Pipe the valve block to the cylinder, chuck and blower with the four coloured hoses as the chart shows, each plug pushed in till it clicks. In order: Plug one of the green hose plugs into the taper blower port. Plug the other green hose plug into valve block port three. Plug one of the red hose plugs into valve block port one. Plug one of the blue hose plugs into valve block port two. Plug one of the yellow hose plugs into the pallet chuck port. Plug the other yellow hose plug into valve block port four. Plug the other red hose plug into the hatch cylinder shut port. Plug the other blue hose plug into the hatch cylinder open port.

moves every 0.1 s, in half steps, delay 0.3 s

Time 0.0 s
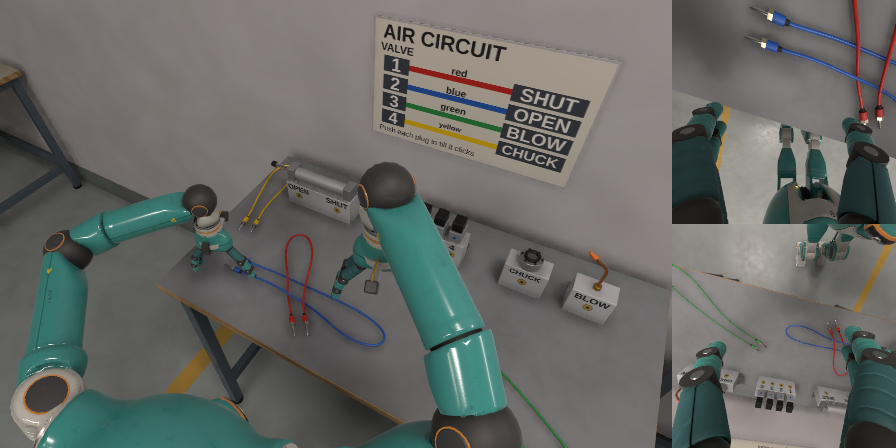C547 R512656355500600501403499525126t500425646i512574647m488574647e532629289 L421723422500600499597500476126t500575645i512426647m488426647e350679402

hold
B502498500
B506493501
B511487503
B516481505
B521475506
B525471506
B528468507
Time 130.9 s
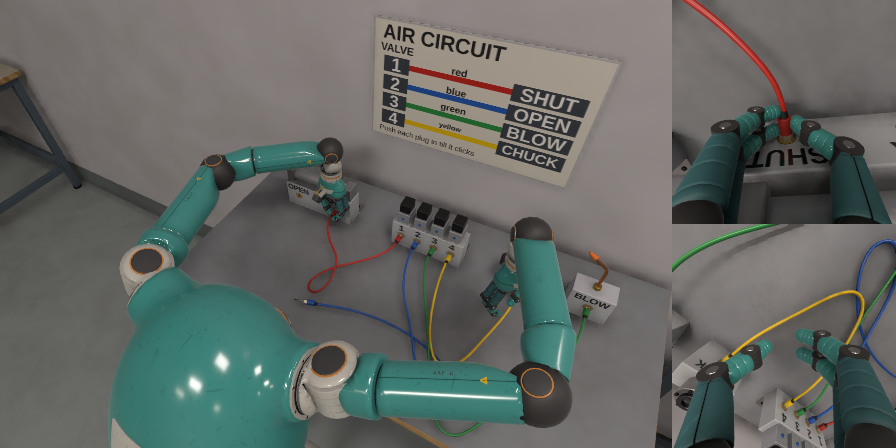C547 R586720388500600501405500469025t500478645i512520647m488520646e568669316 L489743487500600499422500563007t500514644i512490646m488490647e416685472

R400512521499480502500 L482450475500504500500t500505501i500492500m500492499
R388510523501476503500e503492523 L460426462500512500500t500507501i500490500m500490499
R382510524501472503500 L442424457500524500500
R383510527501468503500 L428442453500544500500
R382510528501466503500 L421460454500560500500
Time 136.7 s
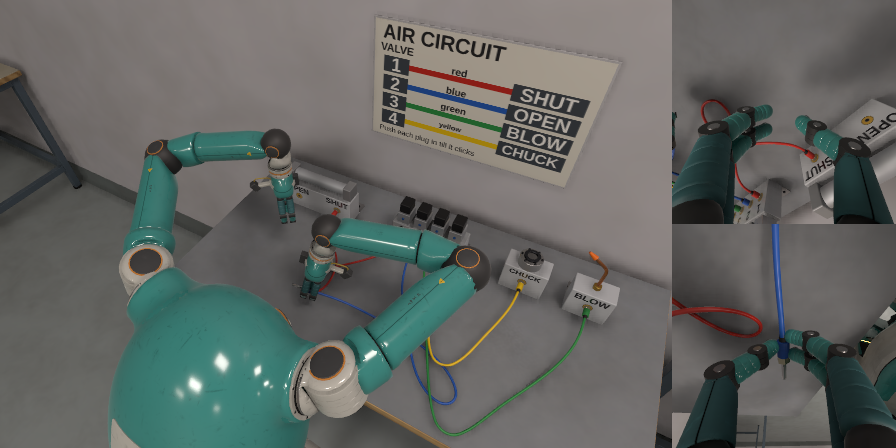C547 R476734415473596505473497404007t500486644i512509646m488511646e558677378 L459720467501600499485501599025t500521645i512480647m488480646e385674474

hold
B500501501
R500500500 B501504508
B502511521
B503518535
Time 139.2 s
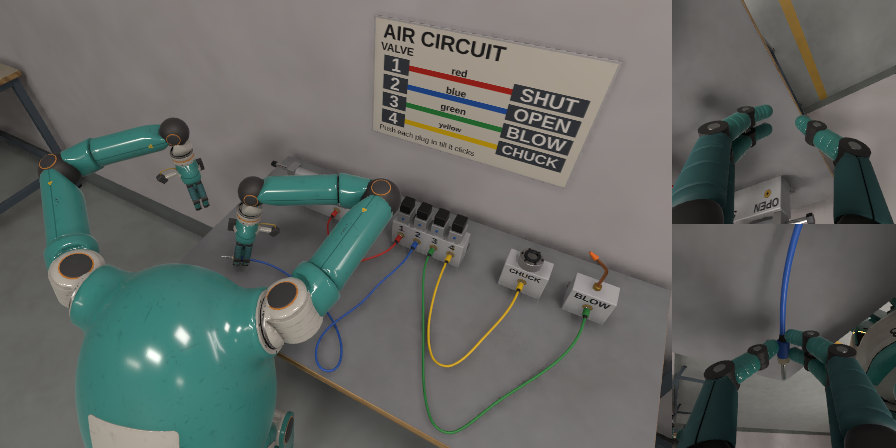C547 R427732441470595495506497400007t500486644i512509646m488511646e519677433 L393720483501600499453501589025t500521645i512480647m488480646e322674464

R524498552499568497500 L474500505499520502500
R522498549499568494500e497478498
R519498545499570494500e489476503
R516498543499572494500e483480508
R517500541497572493500e478484512
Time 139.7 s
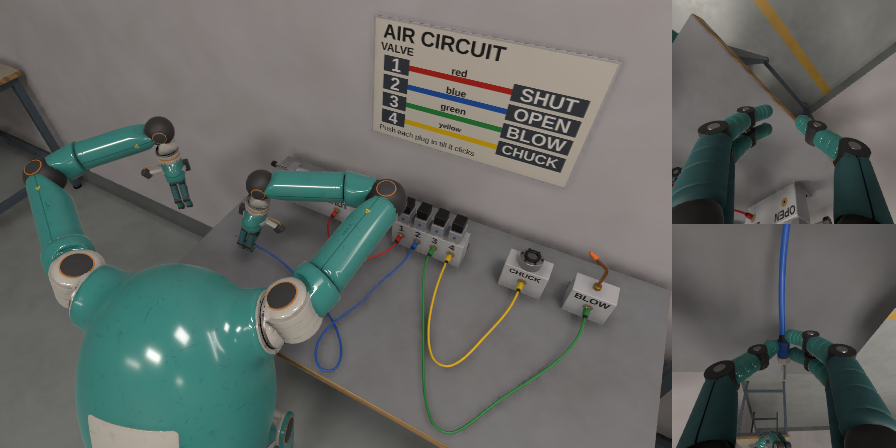C547 R434731456474596511451497413007t500486644i512509646m488511646e521673430 L383720485500600500475500597025t500521645i512480647m488480646e314674460

R515500540496572495500e477488514
R514500542495572497500e472486516
R517502541493572496500
R516500543493570496500
R518502544492570498500
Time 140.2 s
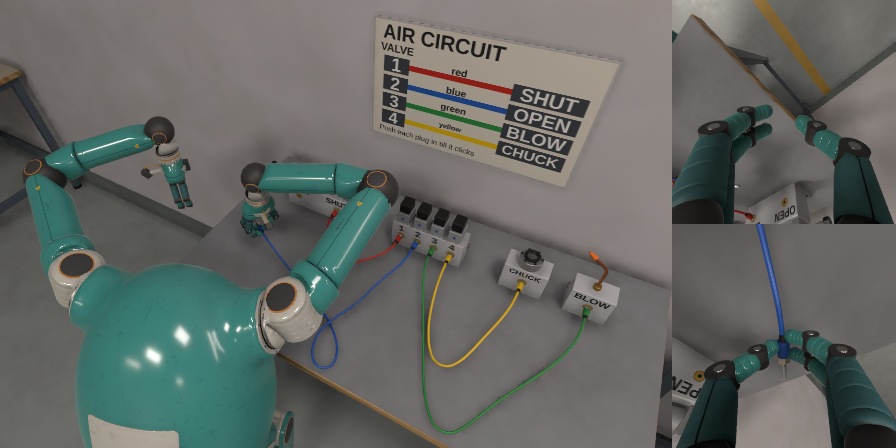C547 R439732467490598520407498463007t500486644i512509646m488512646e516669433 L383720485500600500474500597025t500521645i512480647m488480646e314674460

R521504550490570501500
R522508556487566502500
R529518564485558502500e475514518
R532528571482548506500e477524519
R529538560488530504500e483530516
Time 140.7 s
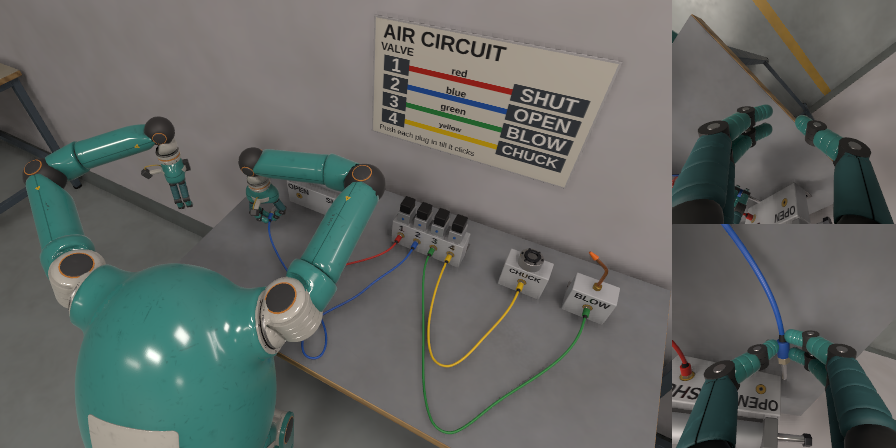C547 R445732480503599512404499527007t500486644i512509646m488512646e509670438 L383720485500600500474500597025t500521645i512480647m488480646e314674460

R523544540495514504500e494530510
R511528521
hold
hold
hold
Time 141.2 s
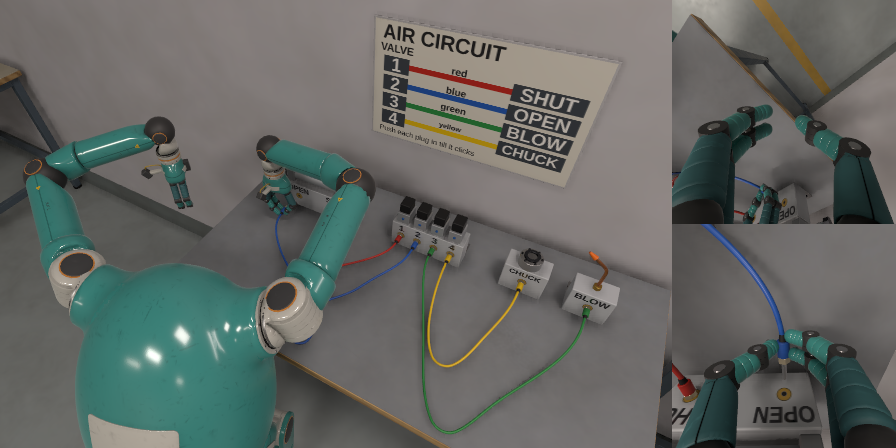C547 R451741493501600502414500550007t500486644i512509646m488512646e505675441 L383720485500600500474500597025t500521645i512480647m488480646e314674460

R511498513498502499500t500521490i500484492m500483492
R519496526t500523488i500482491m500481491
R517498527497502501500
R512498522t500523488i500481491
R512498519
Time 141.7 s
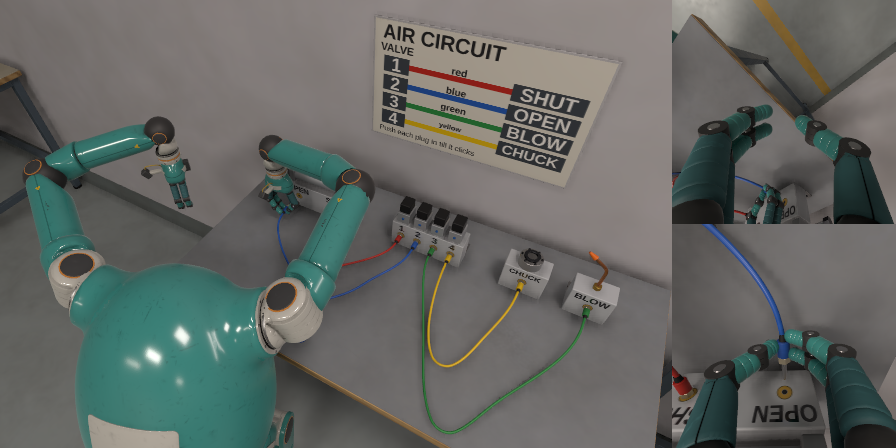C547 R452741495501600502414500551006t500487644i512509646m488512646e505676441 L383720485500600500474500597025t500521645i512480647m488480646e314674460

R512500519501500498500
R512500522
R515500526
R515500526
R519498530
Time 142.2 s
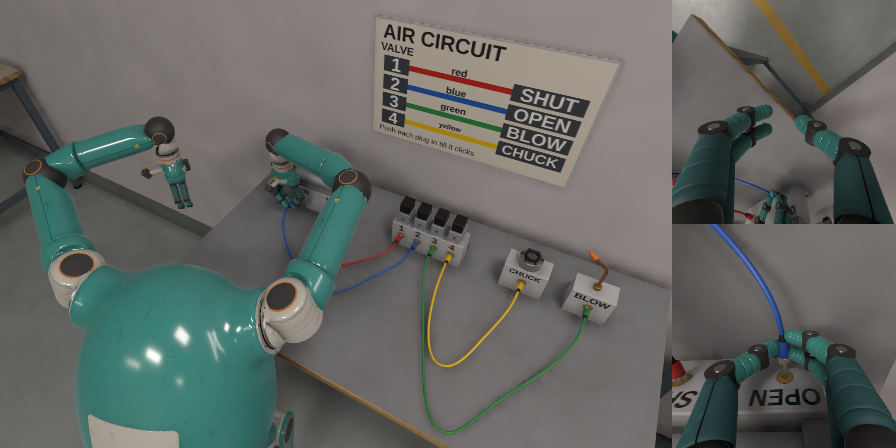C547 R456741502502600501414501551006t500487644i512508646m488512646e502678443 L383720485500600500474500597025t500521645i512480647m488480646e314674460

R517500527
R518500528
R516500524
hold
R502498504
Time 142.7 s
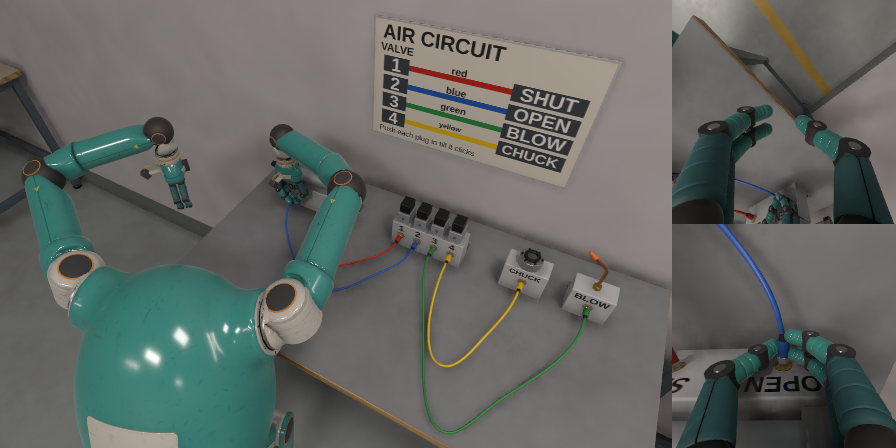C547 R459741506501600500414501551006t500487644i512509646m488511646e499679444 L383720484500600500474500597025t500521645i512480647m488480646e314674460

R499500494
R499500494
hold
hold
Ri500482491
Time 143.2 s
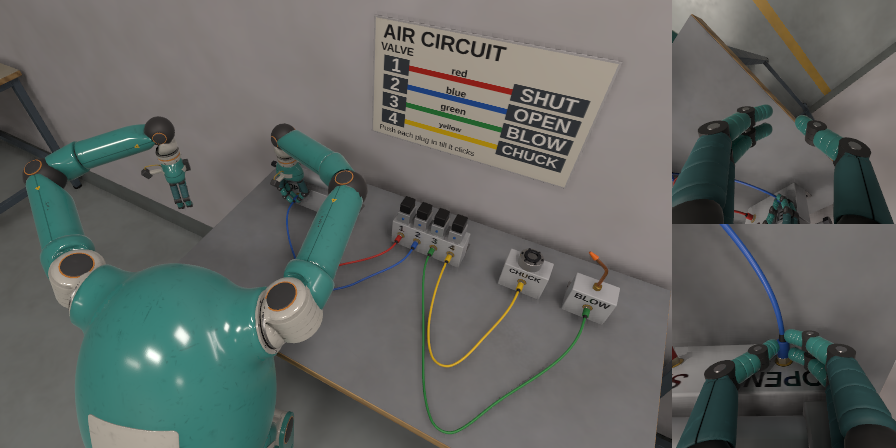C547 R459741506502600501414501551006t500487644i512508646m488511646e501679444 L383720485500600500474500597025t500521645i512480647m488480646e314674460

R498500496t500513493i500492495m500490495
Rt500494499i500510499m500508499
Rt500481501i500522500m500519500
Rt500478502i500525501m500522501
Ri500519501m500517501
Rt500493500i500508500m500508500
Ri500502500m500502500
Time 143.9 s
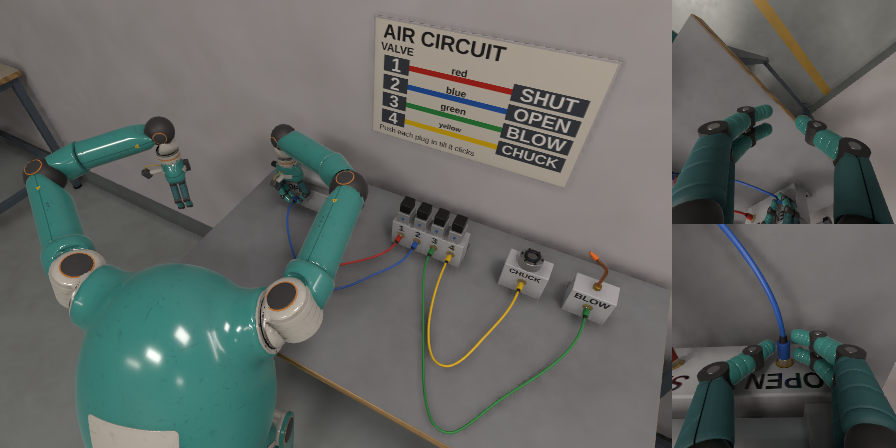C547 R459741505502600501414501551026t500477644i512520646m488521646e501679444 L383720485500600500474500597025t500521645i512480647m488480646e314674460

R498496499
R493476489e502480497
R484454476e504466493
R472440454e514460485
R459436433e519458481
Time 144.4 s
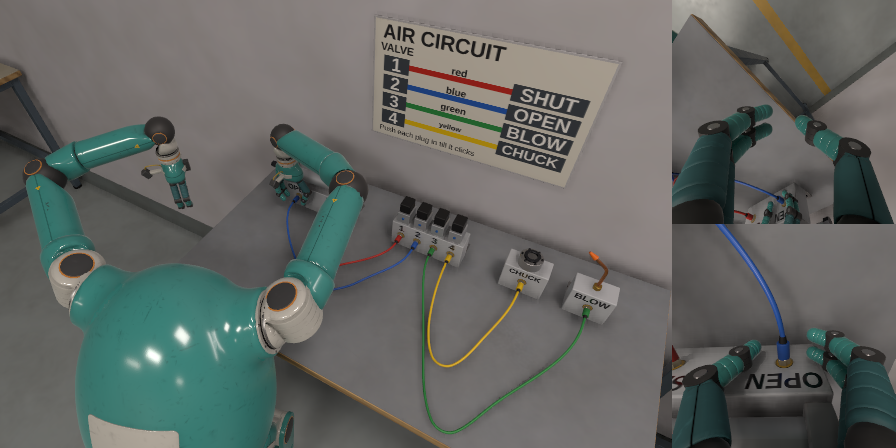C547 R458739504502600501414501551050t500466645i512533646m488533647e501677443 L383720485500600500474500597025t500521645i512480647m488480646e314674460

R454438422e513456482
R454442422
R464444440
R476454462
R488470481
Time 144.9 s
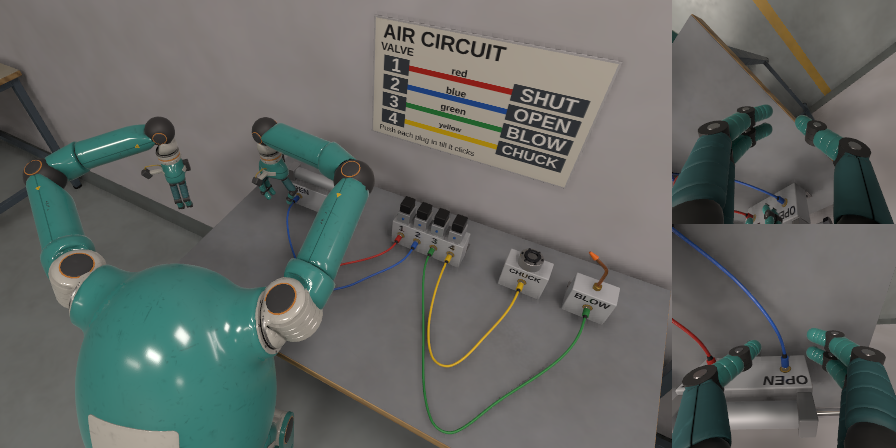C547 R448722487502600502414500551050t500466645i512533646m488533647e504666439 L383720485500600500474500597025t500521645i512480647m488480646e314674460

hold
hold
hold
hold
hold
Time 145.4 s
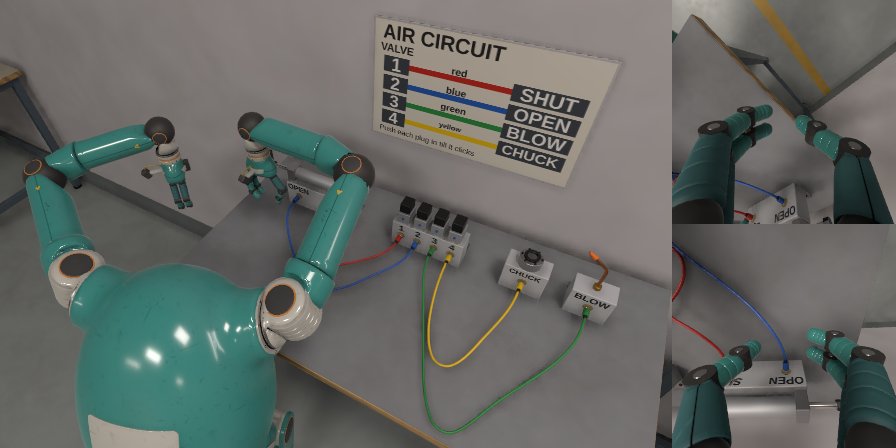C547 R444715482502600501414501551050t500466645i512533646m488533647e504662438 L383720485500600500474500597025t500521645i512480647m488480646e314674460

hold
hold
hold
hold
hold
